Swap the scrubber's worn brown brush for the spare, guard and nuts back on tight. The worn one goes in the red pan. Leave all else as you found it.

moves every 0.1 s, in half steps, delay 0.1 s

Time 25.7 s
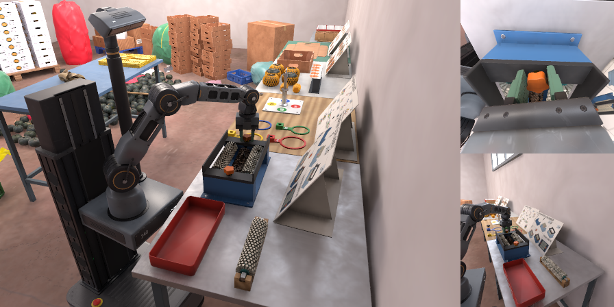C530 R518664560500600500600500493035e443602522

hold
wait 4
R498500500500458500500
R498500500500414500500
R500500500500398500500
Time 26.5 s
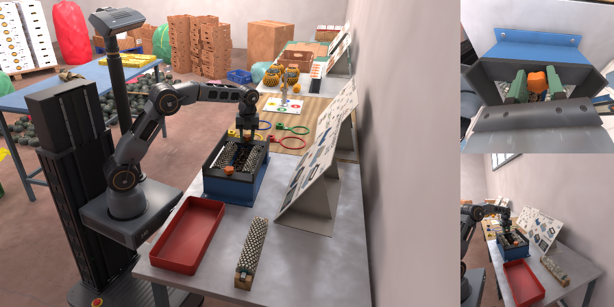C530 R518664560500600500600500505034e443602522

R500500500500398500500
R500500500500398500500
R502500500500398502500
R502500502500398502500
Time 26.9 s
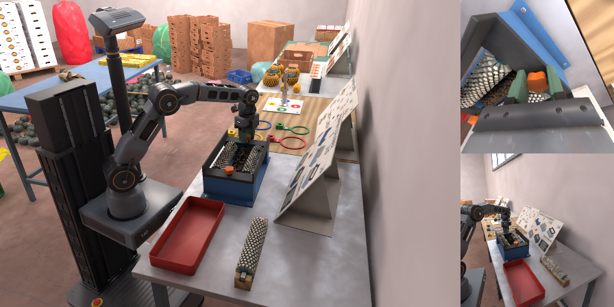C530 R517664560500600500568500574034e442602522

R502500502500396500500
R502500502500398500500
R503500504500398500500
R503500504500396502500
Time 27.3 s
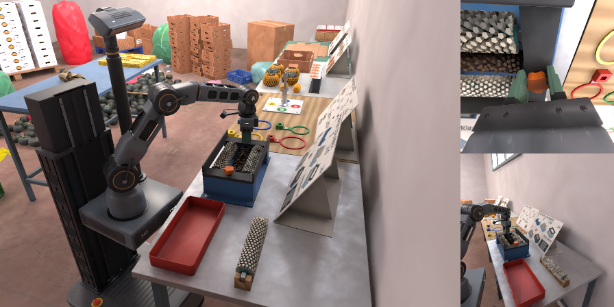C530 R517664560500600500498500600034e442602522

R503500504500398502500
R503500504502398502500
R501500506502398502500
R501500506502396502500
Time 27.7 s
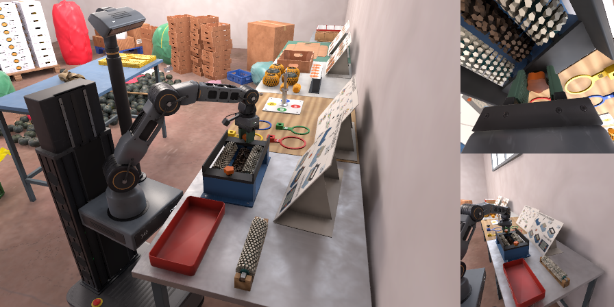C530 R517664559500600499429500570034e442602522

R501500506502396502500
R501500506502396502500
R499500506502398502500
R499500506500398502500
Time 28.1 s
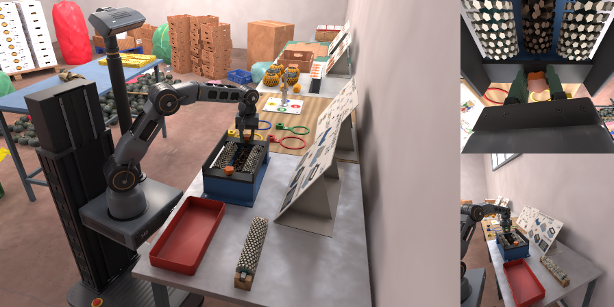C530 R518664559501600500400501500034e442602522

R497500507500396502500
R497500507500396502500
R497500507500398502500
R497500505500398502500
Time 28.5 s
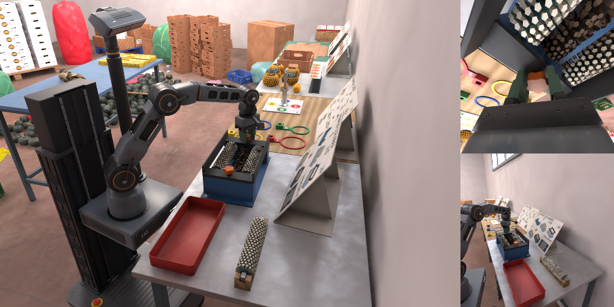C530 R518664560501600500428501430034e442602522

R497500505500396502500
R495500505500396502500
R495500505500406502510
R495500503500440502509
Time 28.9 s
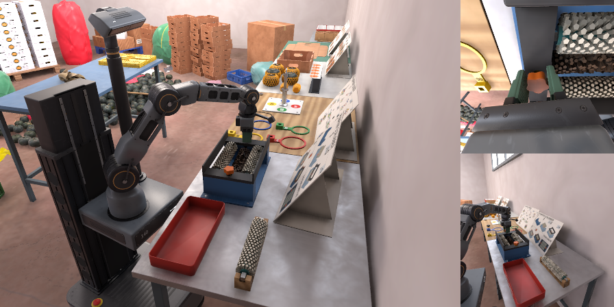C530 R518664560501600500497500400034e442602522

R496500501498478502500
hold
hold
R500500500
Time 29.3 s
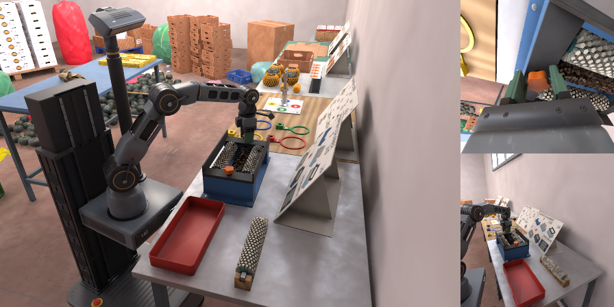C530 R518664560500600500525500403043e443602522

R500500500500508500500
R500500500500544500500
R500498500500582500500
R500500500500598500500
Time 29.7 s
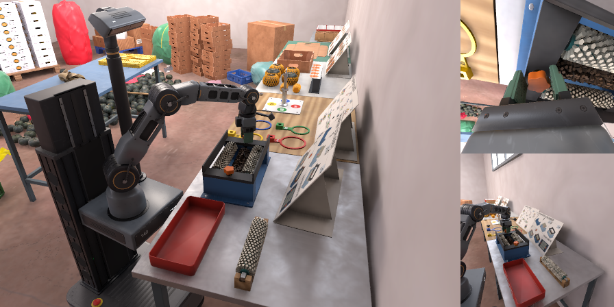C530 R518664560500600500510500401043e443603522

R500500500500602500500
R500500500500604500500
R500500500500604500500
R500500498500602500500
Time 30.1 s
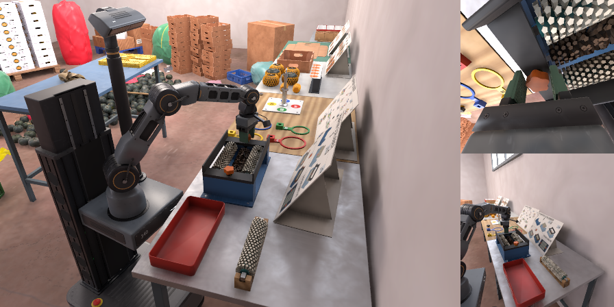C530 R518664560500600500439500421043e443603522

R500500498498602500500
R498498500498602500500
R498500502500602500500
R500500500500602498500
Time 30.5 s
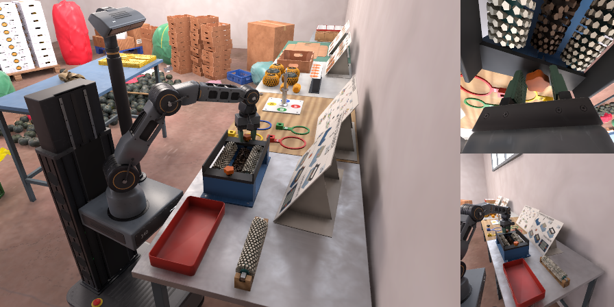C530 R518664560500600500401500485043e443602522

R500500500498602500500
R500500500500602500500
R500500500500604500500
R500498500500602500500
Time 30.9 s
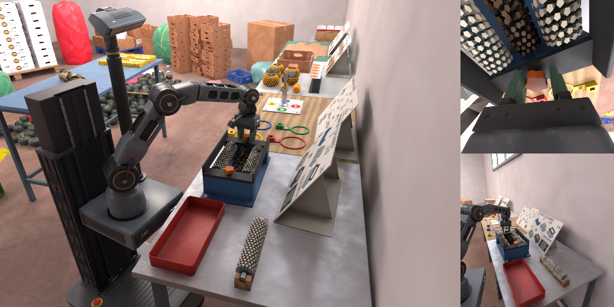C530 R518664560500600500419500559043e443602522

R500500500500602500500
R500500500500602500500
R500500500500604500500
R500500500500604500500
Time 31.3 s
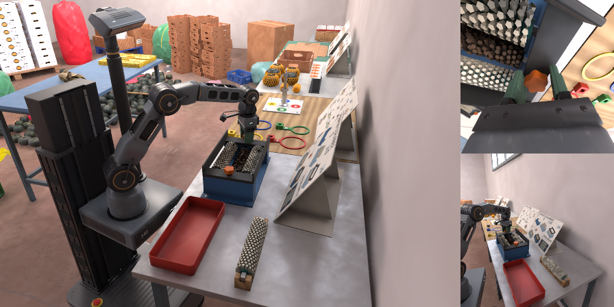C530 R518664560500600500483500598043e442602522

R500500500498602500500
R500500500498602500500
R500500500500602500500
R500500498500602500500
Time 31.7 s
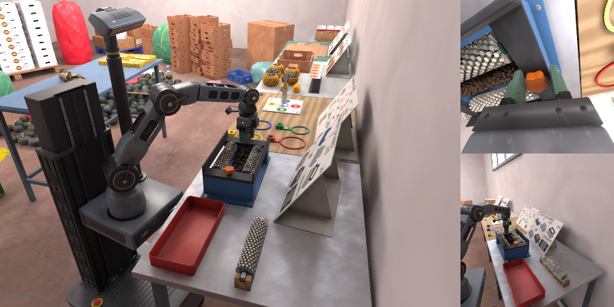C530 R518664560500600500556500583043e443603522

R500500498500602500500
R500500500500602498500
R500498500500596498500
R500498500500558500500
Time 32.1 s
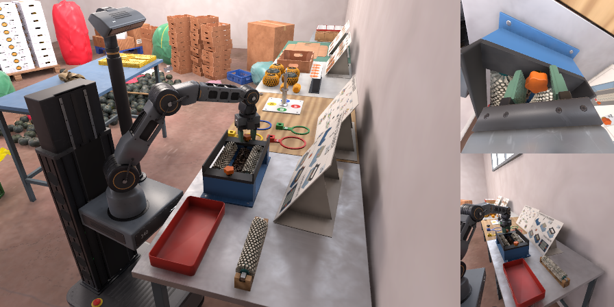C530 R518664560500600500598500519043e443602522

R500500500500522500500
hold
R498500500500498500460
R500500500500498500460
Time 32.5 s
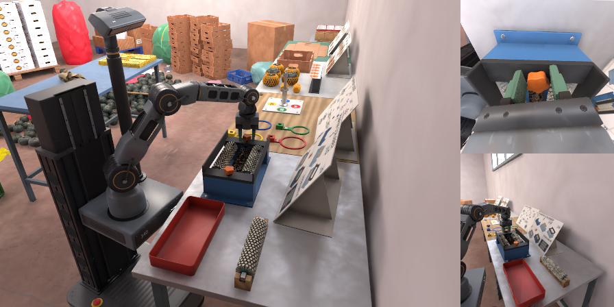C530 R518664560500600500600500492043e442602522

R500500500500500500460
hold
R500500500500500500464
hold
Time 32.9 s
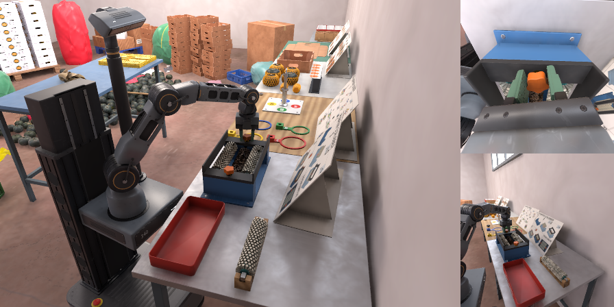C530 R518664560500600500600500493035e442602522

hold
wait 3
R498500500500456500500
R498500500500414500500
R500500500500398502500
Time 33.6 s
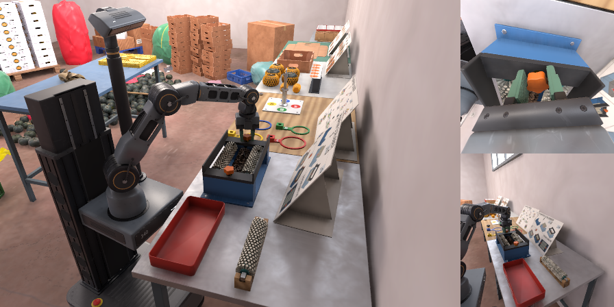C530 R518664560500600500599500515034e442602522

R500500500500398502500
R500500500500396500500
R500500500500398500500
R502500502500398502500
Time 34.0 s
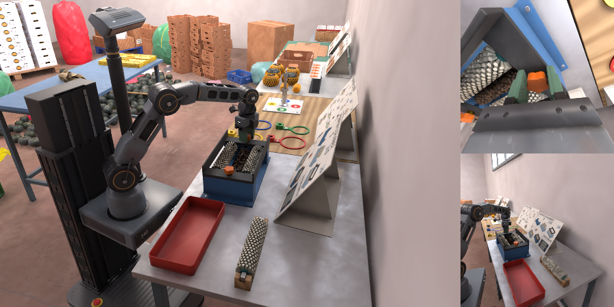C530 R517664560500600500561500580034e442602522

R502500502500396502500
R502500502500396500500
R503500504500396500500
R503500504502398500500
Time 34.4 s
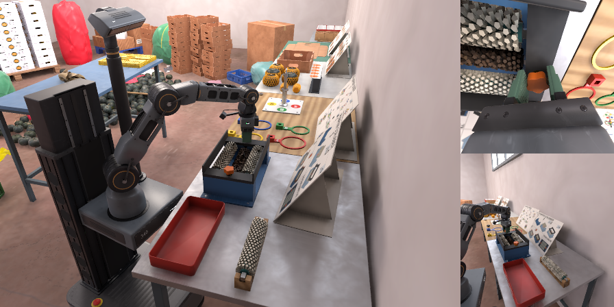C530 R517664560500600500488500599034e442602522

R503500504502398500500
R503500504500398500500
R501500506500396502500
R501500506502398502500
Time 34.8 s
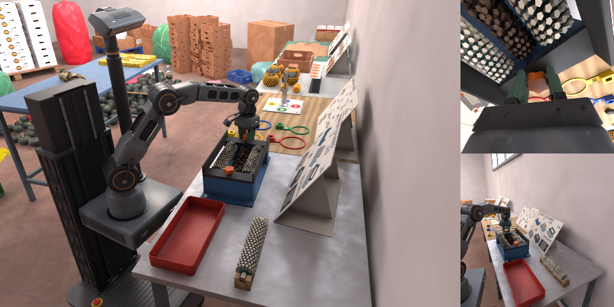C530 R518664559500600500422501563034e442602522

R501500506502398502500
R501500506502398502500
R499500506500396502500
R499500506500396502500
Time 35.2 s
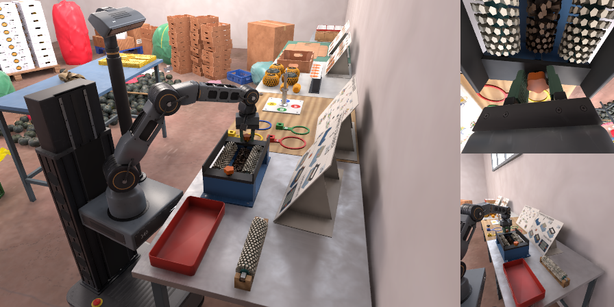C530 R518664559500600500400500491034e442602522

R499500506500396502500
R497500507500396502500
R497500507500398502500
R497500505500398502500
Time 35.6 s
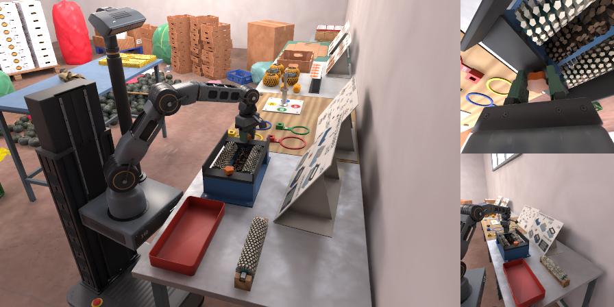C530 R518664560501600500436500423034e442602522

R497500505500398502500
R497500505500396502500
R495500505500404502510
R495500503500440502509
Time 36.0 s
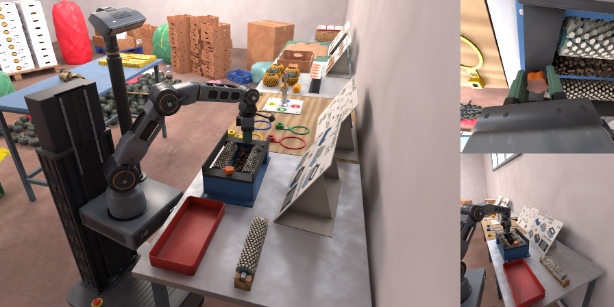C530 R518664560501600500506500400034e443602522

R496500501500478502500
hold
R502500500500508500500
R500500500500544500500
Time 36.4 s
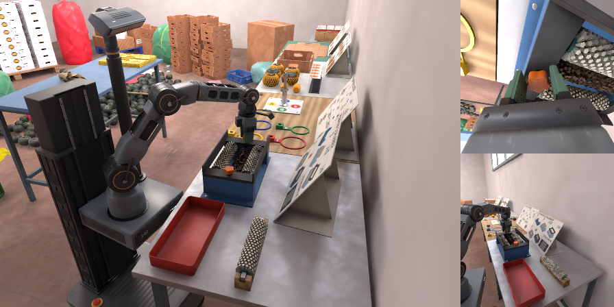C530 R518664560500600500524500403043e442602522

R500498500500582500500
R500498500500600500500
R500500500498602500500
R500500500498602500500
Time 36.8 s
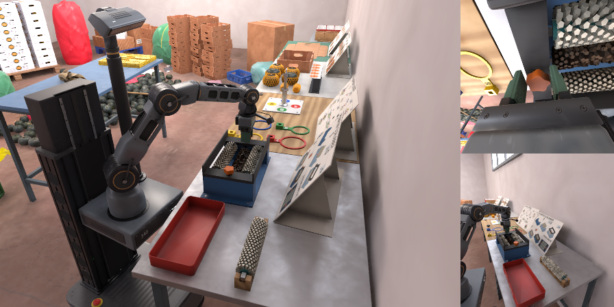C530 R518663560500600500465500406043e443602522

R500500500500602500500
R498500500500602500500
R500500498500602500500
R500500500500602500500
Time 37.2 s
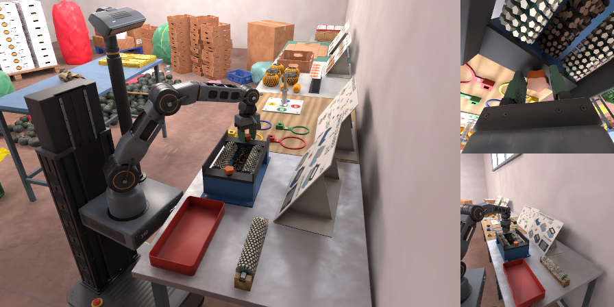C530 R518664560500600500409500458043e443602522

R500500500500602500500
R498500500498602500500
R500500500498604500500
R500500500500602500500
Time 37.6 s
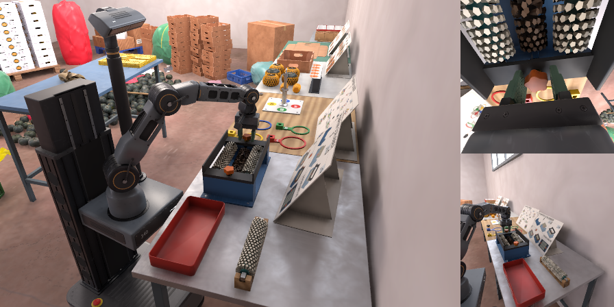C530 R518664560500600500406500533043e443602522

R500500500500602500500
R500498500500602500500
R500500500498604500500
R500500500498602500500
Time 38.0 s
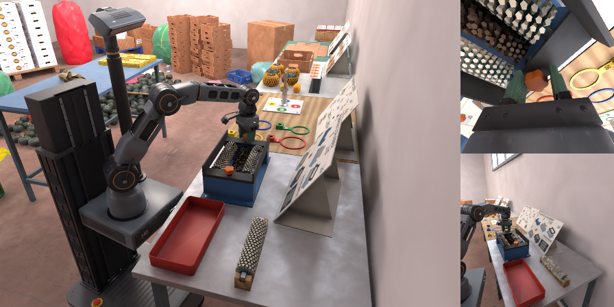C530 R518663560500600500455500589043e443602522

R500500500500604500500
R500500500500602498500
R500500500500602498500
R500500500500604500500
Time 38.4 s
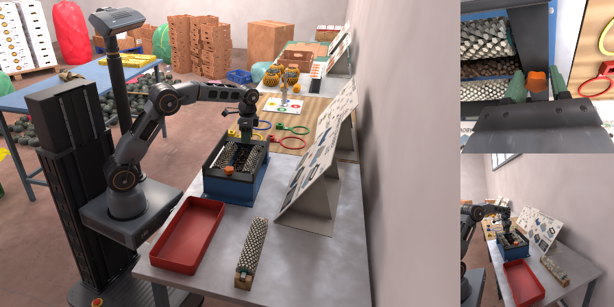C530 R518664560500600500531500595043e443602522

R500500498500602500500
R500500498500602500500
R500498500500604500500
R500500500500602500500
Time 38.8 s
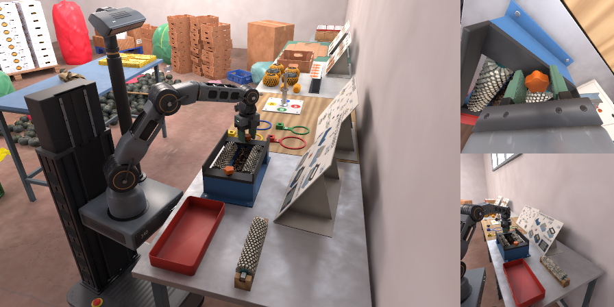C530 R518664560500600500588500547043e442602522

R500500500500596500500
R500500500500560500500
R500500500500522500500
hold
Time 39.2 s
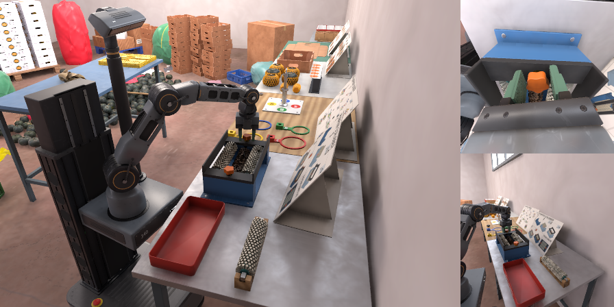C530 R518664560500600500600500493043e443602522

R500500500500498500460
R500500500500498500460
R500500500500500500460
hold
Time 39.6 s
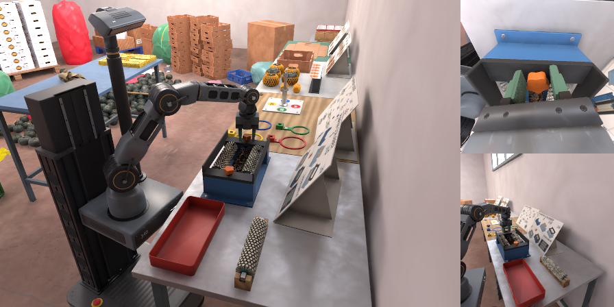C530 R518664560500600500600500493043e443602522

R500498500500500500460
R498498500500500500490
R498498500500500500490
R498498500500500500490
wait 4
R498498500500454500500
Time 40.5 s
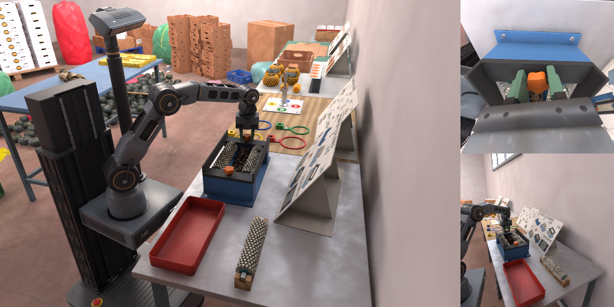C530 R518664560500600500600500493034e442602522

R498498500500408500500
R500498500500392500500
R500498500500392500500
R500498500500392500500
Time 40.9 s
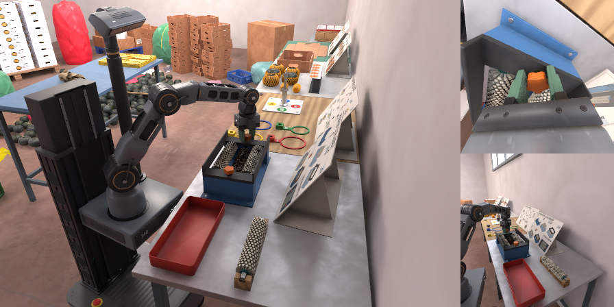C530 R518664560500600500589500545034e442602522

R500498500500390500500
R502498502500392500500
R502498502500392500500
R502498502500390502500
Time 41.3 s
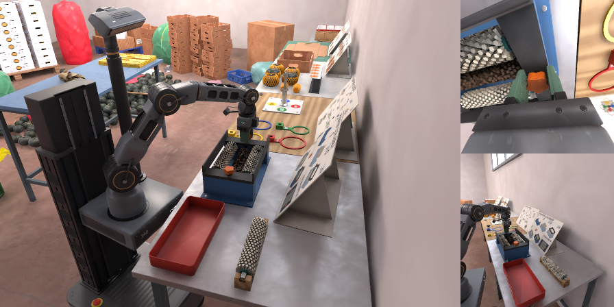C530 R517664560500600500529500596034e442602522

R503498504500390502500
R503498504502392500500
R503498504502392500500
R501498506502392500500
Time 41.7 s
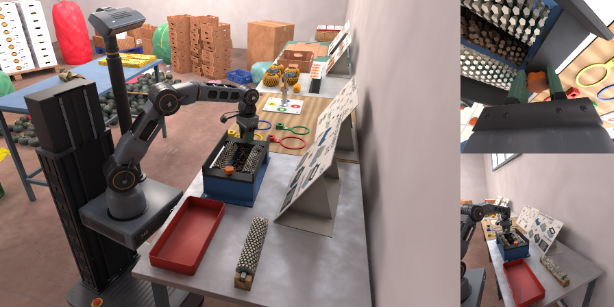C530 R517664560500600500449500586034e442602522

R501498506502392500500
R501498506502390502500
R501498506502390502500
R499498506502390502500
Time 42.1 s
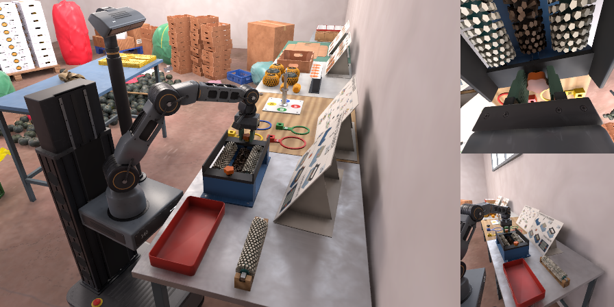C530 R518663559500600499402500522034e442602522

R499498506502392502500
R499498506500392502500
R497496507500398502500
R497492505502436502500
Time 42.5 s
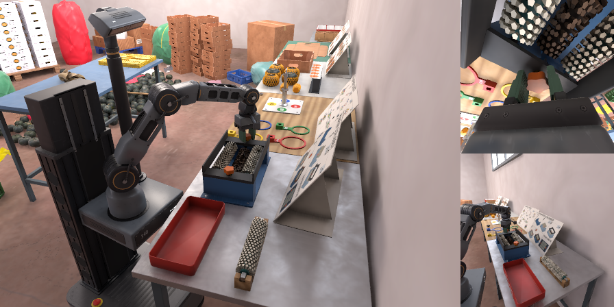C530 R518663560500600499418500443034e443602522

R497486505502476500500
hold
hold
hold
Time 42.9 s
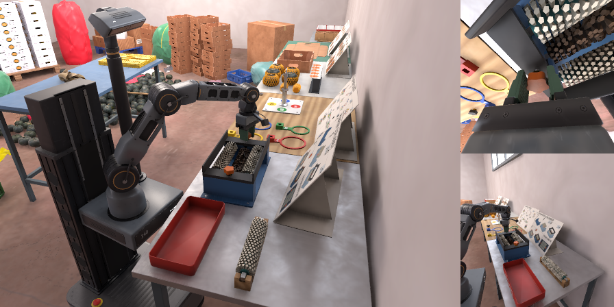C530 R518662560500600499438500422034e442602522

R497480505
R498460500
R496446491502504500500
R498446472502510498500
